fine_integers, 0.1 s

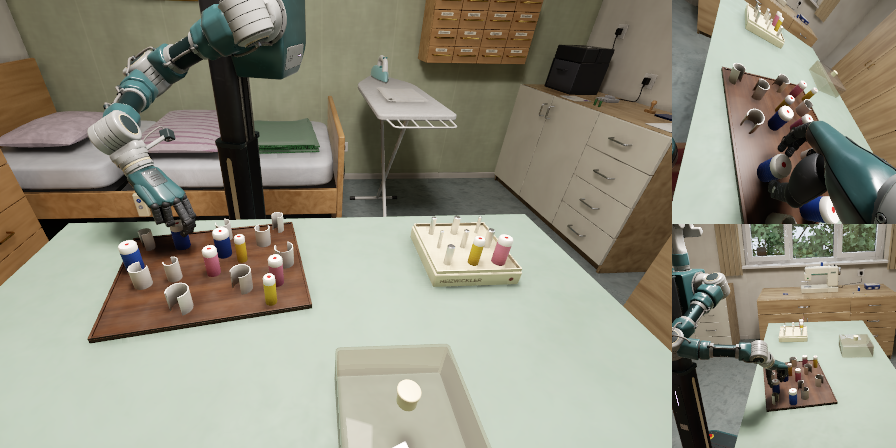R -17 -458 65, -1 0 -100, 96 -28 -1, 43, tips 15 18 124, 24 76 126, 7 76 126, -10 40 66, -21 40 59. Base. Camera 473 -997 487, -19 82 -54, 97 24 3
-1706,-45842,6511,-25115,-18763,50,4259,1467,1817,12443,2376,7595,12557,662,7556,12557,-1008,4044,6612,-2104,3954,5912,0,0,0

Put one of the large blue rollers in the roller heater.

-1695,-45865,6529,-25122,-18764,54,3098,1467,2415,12443,2375,6932,12557,661,6959,12557,-1013,4064,6590,-2075,3958,5924,4,3,0
